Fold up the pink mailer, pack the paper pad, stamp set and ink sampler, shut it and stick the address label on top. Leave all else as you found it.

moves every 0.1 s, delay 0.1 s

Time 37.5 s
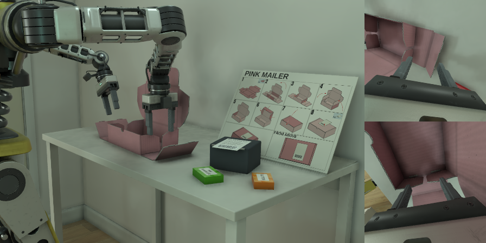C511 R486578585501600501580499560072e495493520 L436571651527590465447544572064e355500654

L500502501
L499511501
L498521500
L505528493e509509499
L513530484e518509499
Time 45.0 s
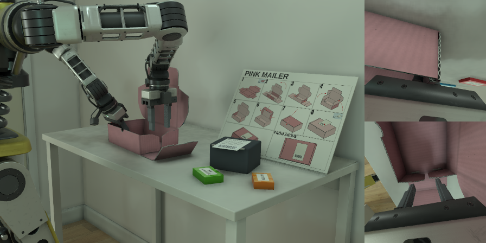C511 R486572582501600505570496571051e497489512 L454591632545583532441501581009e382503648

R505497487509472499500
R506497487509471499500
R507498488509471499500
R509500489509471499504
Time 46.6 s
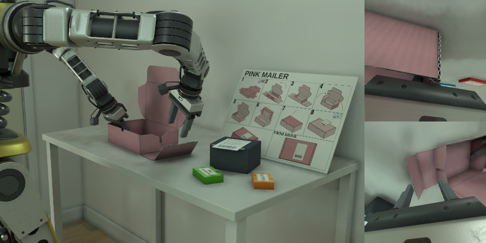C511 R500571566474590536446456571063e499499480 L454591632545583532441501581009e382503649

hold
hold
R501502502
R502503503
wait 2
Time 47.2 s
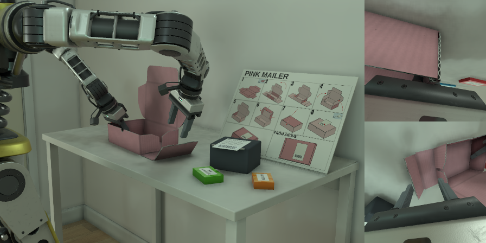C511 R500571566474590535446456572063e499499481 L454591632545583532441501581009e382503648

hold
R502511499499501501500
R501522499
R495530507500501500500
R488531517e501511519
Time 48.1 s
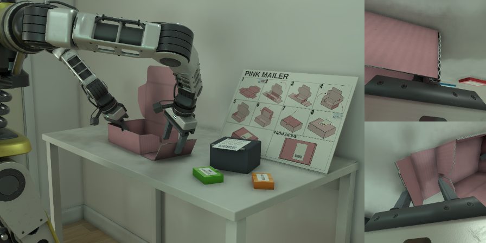C511 R495586573474590535447456572064e499505490 L454591632545583532441501581009e382503648

R495487510501500501500
R494479511502500502500
R492475514503500502500
R489475517503500503500
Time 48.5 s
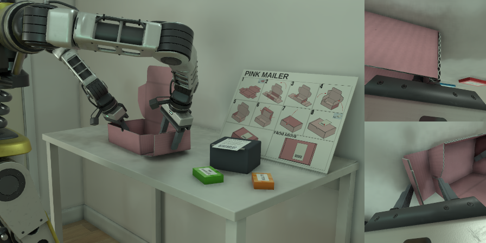C511 R492582576473589536447455572064e499504491 L454591632545583532441501581009e382503648

R486478521503499503500
R483483523503499502500
R482488525502500501500
R482494526500500500500e499494524
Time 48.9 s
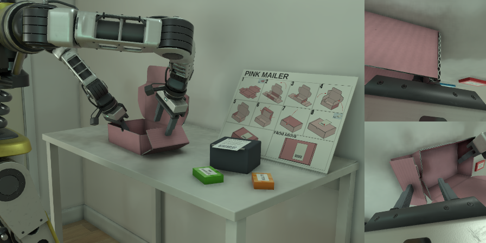C511 R486572584471587540448451570064e500501494 L454591632545583532441501581009e382503648

R483500525495500497500e497489532
R486505521491500494500 L500512503501499500500
R497511507488500491500
R508515492487501490500
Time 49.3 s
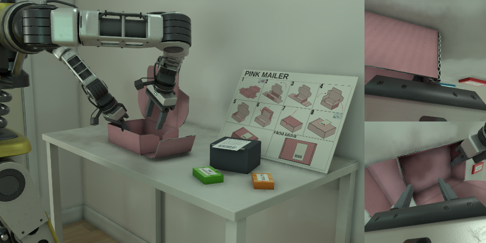C511 R479571594475591534446458573063e498497508 L454591632545583532441501581009e382503648

R509510491491501494500
R505505497
hold
R501501501500499500460
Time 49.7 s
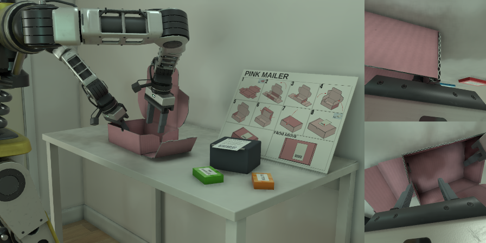C511 R481575592484596522443472578063e497495513 L454591632545583533441500581009e382503648

R500501501500499500460
R500501501500500500460
R501501501500500500486
hold
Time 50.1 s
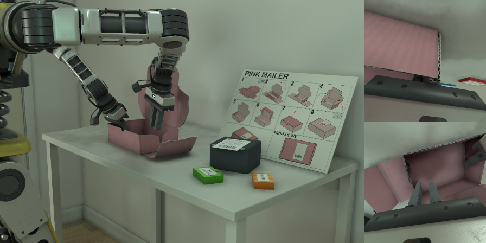C511 R481575591484596522443472577018e497495513 L454591632545583533441500581009e382503648

hold
hold
hold
R507494493502500502500
R514488484504500504515
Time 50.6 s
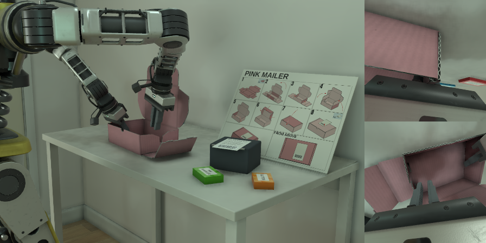C511 R481575591483596523443472577013e497495513 L454591632545583533441500581009e382503648

R521488474506501505500
R525491468506500505516
R528495465506500505500
R528500466505500504513
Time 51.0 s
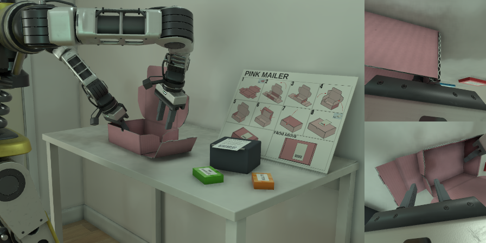C511 R490569579477592531445461574044e500495496 L454591632545583533441500581009e382503648

R524512471503500503500e498506471
R518524479
R505534496500500501500
R492539512
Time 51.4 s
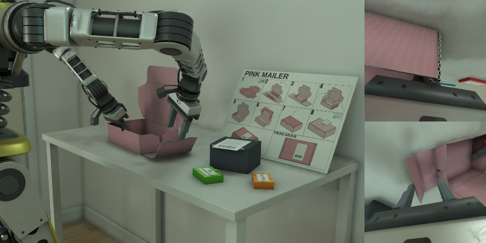C511 R498578568474590535447456572057e499501484 L454591632545583533441500581009e382503648

R487535519
R489527517500500499503
R493515512
R495504509500500500500
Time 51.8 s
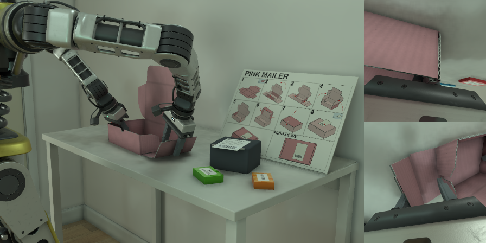C511 R494589574474590535446456572060e499506491 L454591632545583533441500581009e382503648

R497493507500500501500
R497485506501500502500
R496479507503500502500
R493476511504500502500
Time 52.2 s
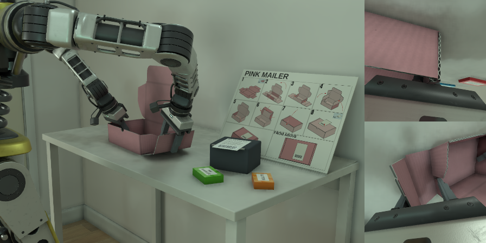C511 R492583577473589537447454571061e499505491 L454591632545583533441500581009e382503648

R490477516503500502500e501490503
R487478519502500502509e501490509
R485482522501500502500e501490515
R484486522500500501513e500493517
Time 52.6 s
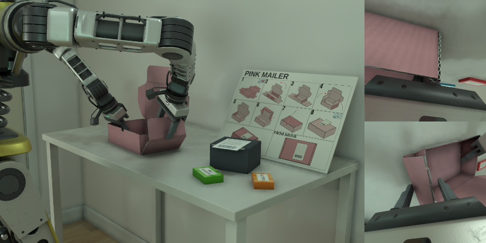C511 R487574584471587540449450570070e500500495 L454591632545583533441500580009e382503648

R485491521499500499500e499494521
R486495521497500498500
R487500519495500497500
R490503516493500495500
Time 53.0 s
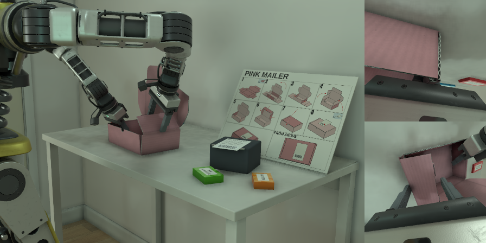C511 R481571591473589537447454572076e499498502 L454591632545583533441500580009e382503648

R498510505490500492500
R503514497489500491460
R504513496492500495460
R501509499497500499460
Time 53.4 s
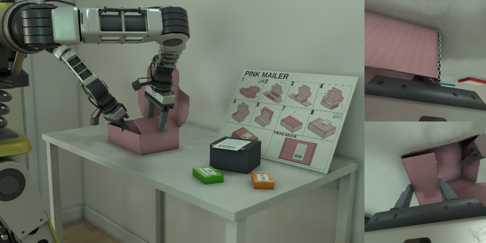C511 R481573592484596523443472577063e498494512 L454591633545583533440500580009e382503648

R501508499499500501490
R501508499500500501490 L500512503
R501508499500500501490
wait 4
R500506501501500502519
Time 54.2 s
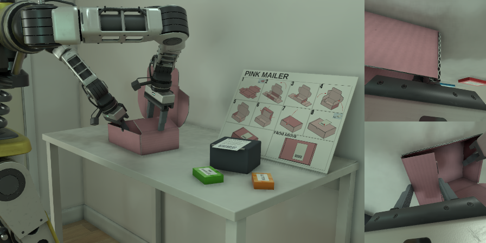C511 R481573592484596522443473577063e497494514 L454591633545583533440500580009e382503648

R499504502502500503500
R499500502505500504500
R499496503507500506500
R496496507506500505500
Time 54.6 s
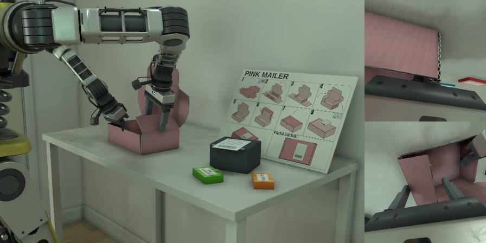C511 R480572593481595527444467576082e498494512 L454591633545583533440500580009e382503648

R492499511502500502500
R489503515497500498500
R487505519494500496500
R488505517496500497500
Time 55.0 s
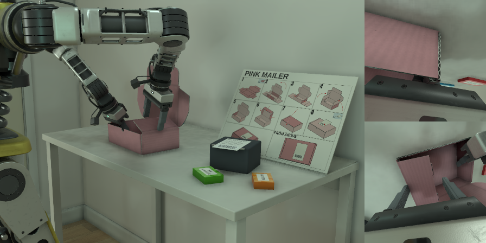C511 R478572596484596523444472578084e496494517 L453591634544583534439500580009e381503649

R491504512500499500465
R501507499501500501500e500500500
R507509492501500502460
R513507485501500501471
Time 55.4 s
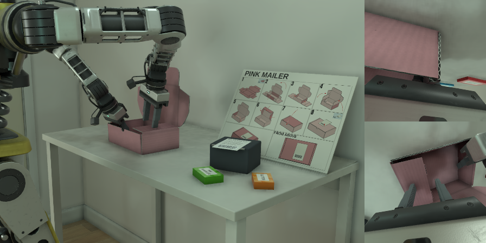C511 R477573597484596522443473577035e495493520 L453591634544583534440500580009e382503648

R514507483
R510505489
hold
hold
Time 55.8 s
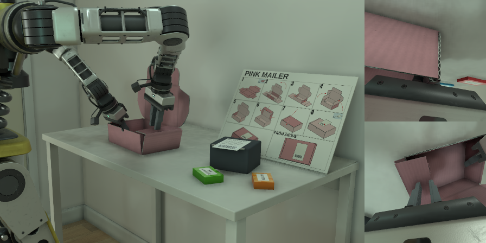C511 R481575592484596523443472577020e497494513 L453591634544583534440500580009e382503648

R501502500499500500494
hold
R501502501
hold
hold
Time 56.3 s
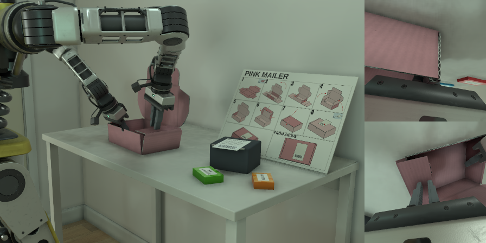C511 R481575591484596522443473577014e497494514 L454591634544583534440500580009e382503648

R502503504499500499493
R502503506497499498500
R500503509493499495500
R498503509491500493500
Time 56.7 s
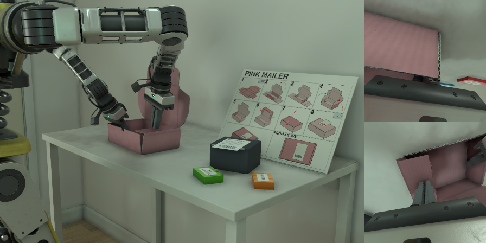C511 R481575593487598517441479578005e495493519 L454591634544583534440500580009e382503648

R498502506494500495500
hold
hold
hold
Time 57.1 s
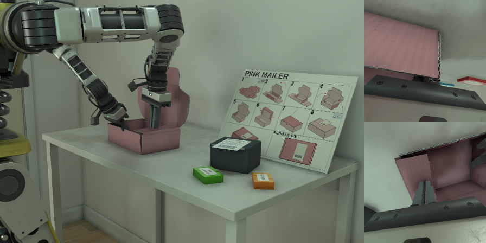C511 R480575595492599511440486579005e494492523 L454591634544583534440500580009e382503648

hold
R502502500491500494495
R504502498484500488500
R507501493487500490500
R512500486494500495536
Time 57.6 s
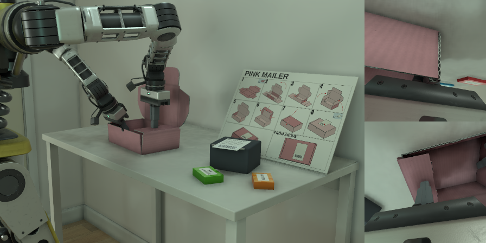C511 R481575594502600497440504580000e490490531 L454591634544583534440500580009e382503648

R515500483
R513500485500500500540
R508500492500500501538
hold
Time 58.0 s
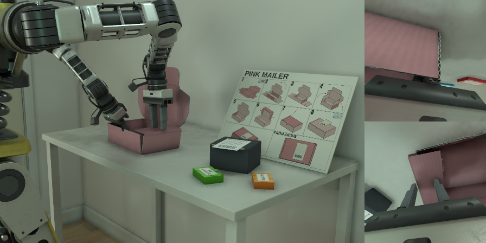C511 R485575587505600495440507580043e492489526 L454591634544583534440500580009e382503648

R501502501
R501503501502500502500
R499510503514500511500
R497516506524500519500e518521457
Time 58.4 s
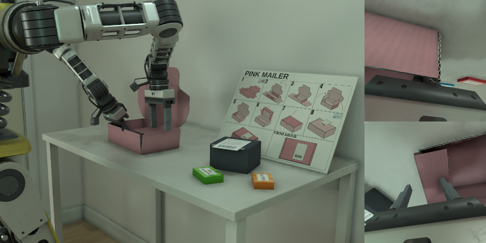C511 R486575587503600496440505580072e493489525 L454591634544583534440500580009e382503648

R495518510513500510497e506516486
R492518514496500495485
R494521512491501484500
R502523504497502478487
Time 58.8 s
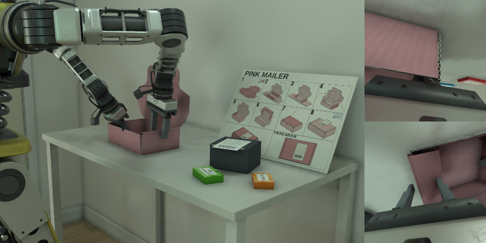C511 R483583591495599510440489579057e493494524 L454591633544583533440500580009e382503648

R508519498505501478500e494496512
R509513497511500481490e503505496
R509506497513500483483e507513485 Le502508498
R509501498513500483473e506513487
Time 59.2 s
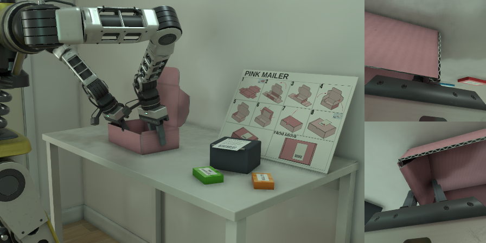C511 R485589591522596516440500580034e492494526 L454591633544583533440500580009e382503648

R510499499512501484500e504512490
R505499503510500487500e501509497
R504499503506500492500
hold
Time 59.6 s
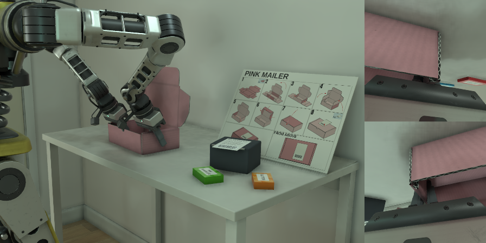C511 R488589589543584533439500580009e494499522 L454591633544583534440500580009e382503648

R503503503
R503507503
R503511502
R503516502
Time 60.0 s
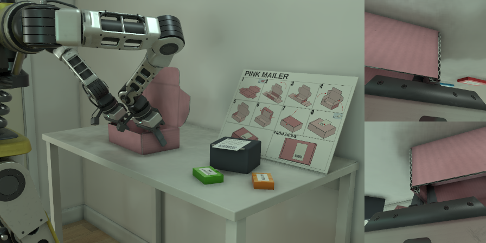C511 R488589589544583534439500580009e494500522 L454591633544583534439500580009e382503648

R502519502
R502520502
R501520501
R501521501
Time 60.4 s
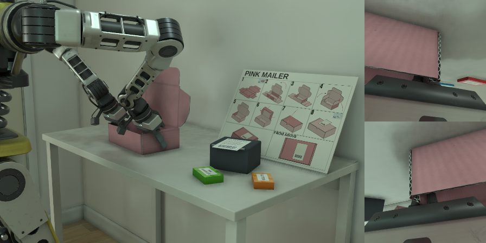C511 R488590589545582534439500580009e494502522 L454591633544583534439500580009e382503648

R501521501
hold
R501519501500500501497
R501518501500501500504
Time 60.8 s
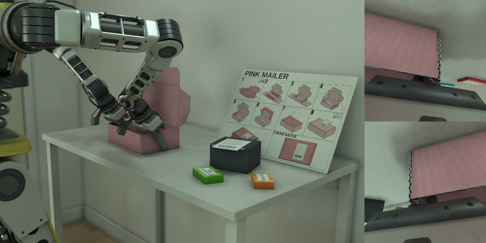C511 R488591589545583534440500580009e494502523 L454591633544583534439500580009e382503648

hold
hold
hold
R501515501500500500510 L501510499500501499510
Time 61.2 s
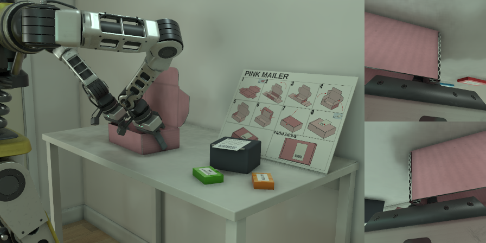C511 R488591589545583534440500580009e494502523 L454591633544583534439500580009e382503648

R501513501500500500512 L501508499500501499513
R502509501 L501507499
R503506501501501498508 L501505500501500499508
R503503501 L500503500
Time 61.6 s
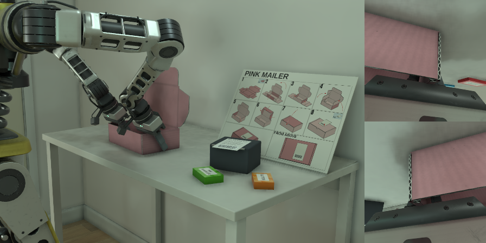C511 R488592589543584533439499579029e494502522 L454591633544584532440501580030e382503648

R503500501 L500499501
R503490501 L500486501
R503477501501501498505 L500470501502500500504
R501460500 L498453500
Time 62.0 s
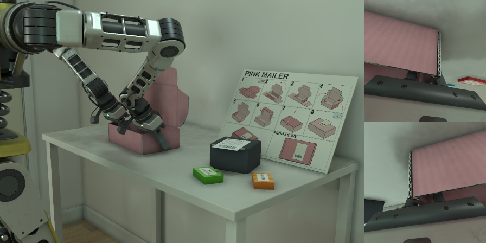C511 R488589590544583534439500580034e494499521 L454587633545583533440500580034e380499649

R500449496499501500500 L493444499500500500500e484461504
R500448482498502503500 L480444499498499501500
R499454467496503507500 L467450498496497504500
R497460458494505510500 L458455496492495508500
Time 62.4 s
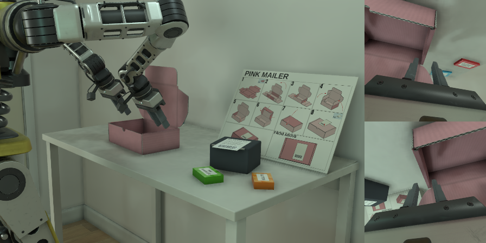C511 R488568584542585531441499581034e497483510 L448564633543584532439501579034e369483652

R497462454492506512500 L455456495488493512500
R496462453491507514500 L453457494485491516500
R494462453491508516500 L452458493483490518500
R493462453491508516500e492484452 L452457492483490517500
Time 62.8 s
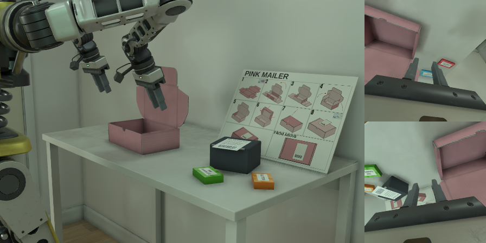C511 R487552567530593520448498585034e497475495 L431547631527594523432502573034e355475651

R493461454490507515500 L452456492484490516500
R492460455491507514500 L453455492488493512500
R493459455492506513500 L457456493492496508500e467498491
R494459455494505510500 L465463495495498505500e473498491
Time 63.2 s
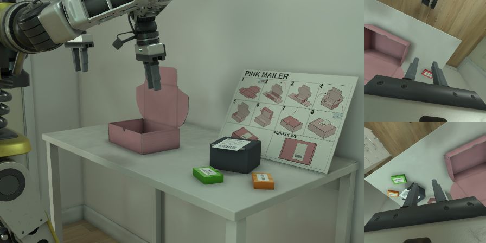C511 R483535548511599506458499591034e493470475 L410528628504600504423501563034e339473649

R496461457496503507500 L475473497
R498469464 L487486499
R499478474 L496496500
R500489486 L500500500
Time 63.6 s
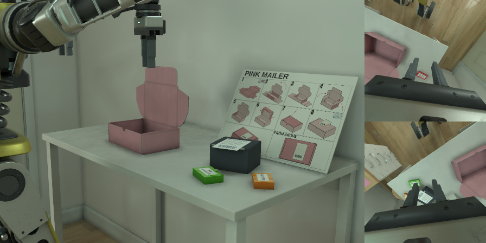C511 R481519530500600501462499593034e487473458 L399516627500600500422500562034e330473646

hold
hold
R501500501499501500500
hold
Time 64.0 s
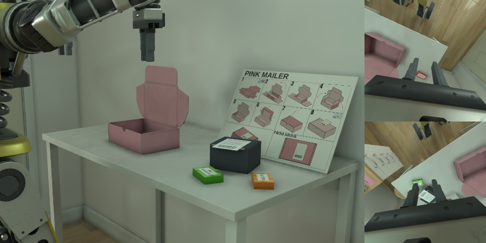C511 R481516527500600501462499593034e486474455 L399516627500600500421500562034e330473646

hold
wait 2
R499500499
hold
R499499499
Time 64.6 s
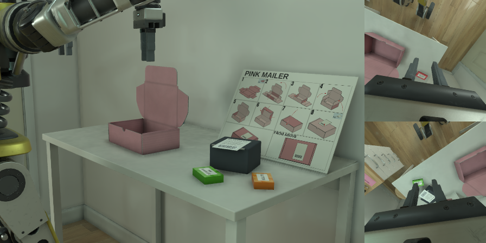C511 R481516527500600500463500593034e486473456 L399516627500600500421500562034e330473646

hold
hold
hold
B504500495
B517500482
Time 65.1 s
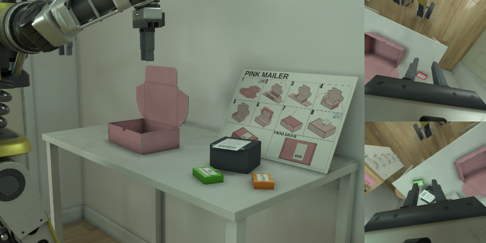C511 R481516526500600500463500593034e486473456 L399516627500600500421500562034e330473646

B532499467
R504502501 B542498458
L503501501 B541498458
B531499468
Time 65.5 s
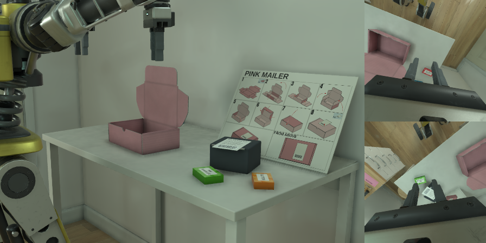C511 R492516525500600500472500596034e490474453 L420516633500600500428500569034e357472660

B514500485
R497499500
hold
hold
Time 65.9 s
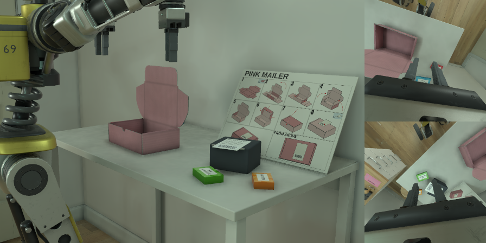C511 R496516523500600500477500597034e491474453 L429516635499600500431500573034e364472663

L501500501
hold
hold
hold
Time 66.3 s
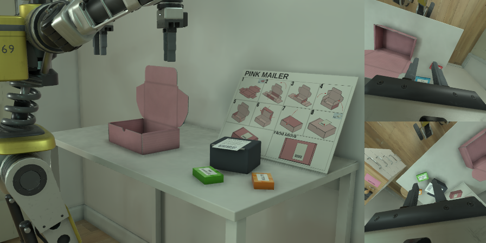C511 R496516523500600500476500597034e491474453 L428516635500600500431500572034e363473663

hold
L505511511499495499500
L511524522498489498496
L517537530496483497500
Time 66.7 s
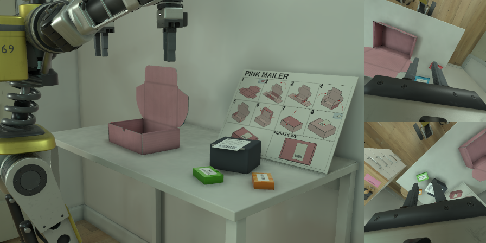C511 R496516523500600500476500597034e491474453 L430519638501600499427501569034e363474663

L522544533494478496496
L525546535494473495500
L527545535494470495496e507510504
L530542534493468494500e512507504
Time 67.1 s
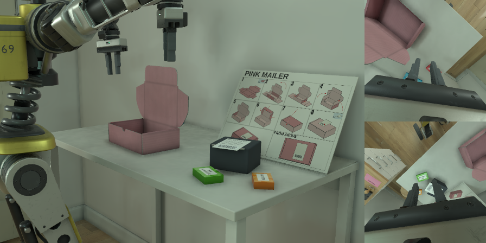C511 R496516523500600500476500597034e491473453 L441540654509599491407512534022e364482666

L532538534493468494496e517506504
L534534535493468494500e522506504
L535532536493467493496e525507504
L535531538493467493500e527507503
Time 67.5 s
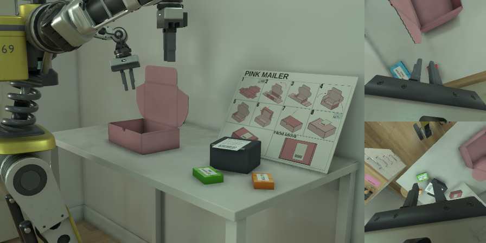C511 R496516523500600500476500597034e491474453 L454553666521597487402520492014e371484667

L535531540493468494500
L536532543494469494500
L535534544494470494500
L531536543494474494500
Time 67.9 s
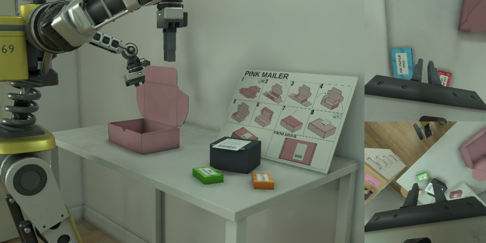C511 R496516523500600500476500597034e491474453 L469567684534593490419524447014e384489668

L527536539496479495500
L519532527498486497500
L511525514499492498500
L505514505
